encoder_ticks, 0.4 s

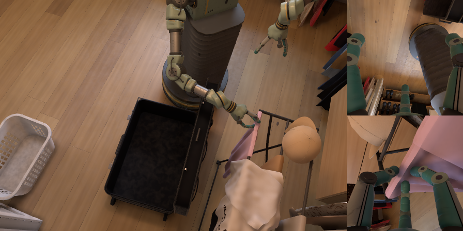R joints 51 24 -49 72 -121 38 -32, 724 -63 830, 66 64 -41, -29 -28 -91, 24, tips 0 -21 148, 17 10 148, -17 10 147. L joints 117 31 -96 105 -103 112 -53, 448 121 1044, 0 0 -100, 0 -100 0, 142, tips 0 82 147, 71 -41 147, -71 -41 147. Torso joints 292. Camera 1052 -715 2157, -37 19 -91, 41 91 2
2624,2317,1496,2867,676,2484,1685,24,0,-21,148,17,10,148,-17,10,147,3377,2399,953,3240,881,3322,1440,142,0,82,147,71,-41,147,-71,-41,147,292

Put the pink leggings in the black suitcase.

2624,2315,1495,2862,677,2484,1682,5,0,-19,147,8,4,146,-9,5,147,3377,2399,953,3239,880,3322,1439,142,0,82,147,71,-41,147,-71,-41,147,292
